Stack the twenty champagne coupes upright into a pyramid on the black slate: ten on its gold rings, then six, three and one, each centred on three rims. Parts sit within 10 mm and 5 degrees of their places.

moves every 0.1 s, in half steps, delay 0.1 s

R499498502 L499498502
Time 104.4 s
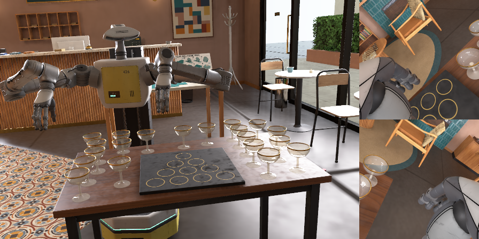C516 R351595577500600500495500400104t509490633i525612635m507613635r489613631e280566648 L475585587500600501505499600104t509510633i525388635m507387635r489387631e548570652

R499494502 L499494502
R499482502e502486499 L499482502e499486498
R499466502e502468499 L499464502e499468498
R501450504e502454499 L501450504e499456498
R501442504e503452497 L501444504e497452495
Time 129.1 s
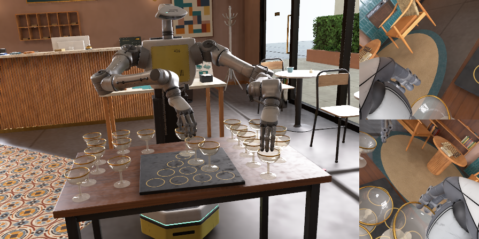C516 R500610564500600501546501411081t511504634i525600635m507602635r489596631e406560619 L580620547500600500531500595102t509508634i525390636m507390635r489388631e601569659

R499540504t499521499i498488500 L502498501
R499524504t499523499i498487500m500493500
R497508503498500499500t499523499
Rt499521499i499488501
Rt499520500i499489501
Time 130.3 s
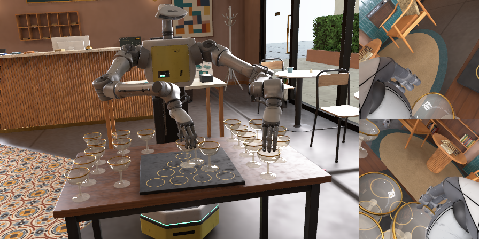C516 R500620564500600500546500411081t511504634i525600636m506602635r489596631e407565621 L582620547500600500530500595102t509508634i525390636m507390635r489388631e601569659

Rt499524499
Rt498522499i498488501m501493500
R498502501t498521499i498489501m501494500 L499506504
R498510501t498520499 L499518504
R498520501t498521499 L499532504
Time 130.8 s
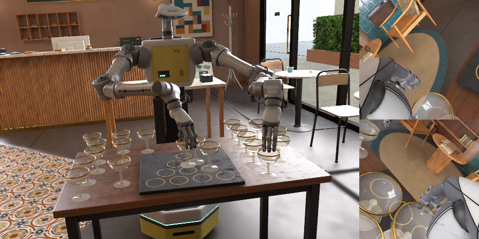C516 R500621564500600500546500411081t511504634i525600636m507602635r489596631e407565621 L582620547500600500530500595102t509508634i525390636m507390635r489388631e601569659

R498526501t498522499i499488500m500493500 L499540502
R498524501t498521499 L499536502
R499516502t498521499i499489500 L498526501
R499508502t498519500i499490501m500494500 L497514503
Rt498517500i499491501r500498500
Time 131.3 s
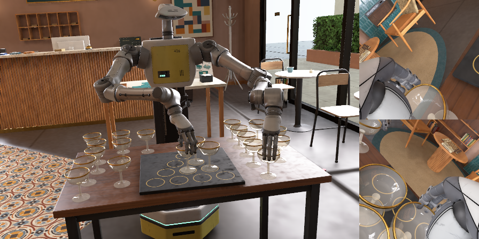C516 R500627564500600500546500411081t511504634i525599635m507602635r489596631e408568621 L582630547500600500530500595102t509508634i525390636m507390635r489388631e599573659

Rt498516500m500495500
Rt498517500
R497500503t498517500 Lt500499500r500501500
Rt499508500i499496500m500498500r500499500 Lt501496500i500503500m500504500r500504500
Rt500499500i500501500m500500501r500501500 Lt501493500i500507500m500507500r500507500
Rm500501500 Lt502491500i500509500m500510500r500510500
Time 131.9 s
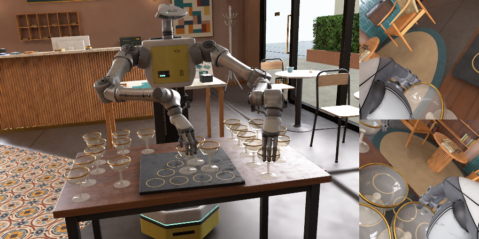C516 R500627564500600500546500411082t511503634i525600635m507603635r489597631e408568622 L582630547500600500530500595097t509505634i525392636m507392635r489391631e599574659

Rt500499500r500501500 Lt501496500i500504500m500505500r500505500
Ri500501500m500501499r500501500 Lt501495500i500504500m500505500r500505500
Rt500498500i500502500m500502500r500502500 Li499500500m500501500r500505500
Rt499494500i500506500m500505500r500506500 Lt501480501i499509501m500506500
Rt498491500i500507500m500508500r500511500 Lt502465498i499517501m500510500
Rt499492500i499504500r500510500 Lt502461496i499521500m499512499r500506500
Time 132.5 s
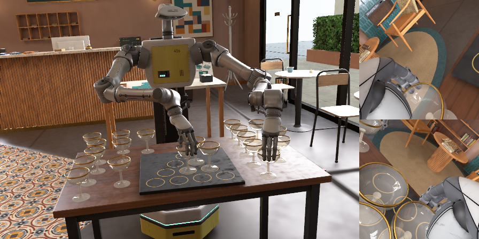C516 R500627564500600500546500411090t510499634i526605635m507606635r489600631e408569622 L582630547500600500530500595082t511497634i525400636m507398635r489401631e599574659

Ri499503500m500503500r500507500 Lt502463496m499513499
Rm500499500 Lt501466496
Lt501467496i499518500
R499494502 L498490501t501469497i499517500m500512499
R499488502 L498482501t500472498i499515501m500511500
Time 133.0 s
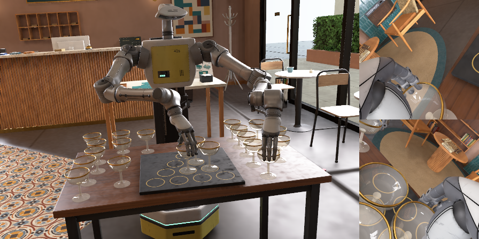C516 R500627564500600500546500411104t509491633i525611635m507611635r489611631e408569622 L582631547500600500530500595079t511495634i525401636m506399635r488402631e599574659

R498476501 L493464502500502500500t500476499i499512501m500509500r501504500
R498464501 L482448504t500479499i499510500m500508500
R489452501 L460438502500506500500t499481500
R478444498e486480496 L434436501500512500500t499481500
R453456491500502500500 L413436501500520500500t499482500i499509501m500507500r500503500
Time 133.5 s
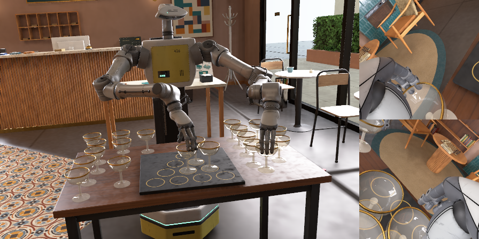C516 R500621564500600500546500411104t509491633i525611635m507611635r489611631e406565621 L578622547500600500532500595080t511496634i525401636m507399635r489402631e600570658

R429476485500506500500 L404438501500524500500t499481500i499508501m500506500
R414494481500508500500 L402438500500528500500t499480500
R412502482502508501500 L402436500500530500500t499477499i499510500m500507499r500503500
R412506482502510501500 L404436501500532500500t499476499i498511501m500508500r501504500
R414506481500510500500e453506520 L404438501500532500500t499476499
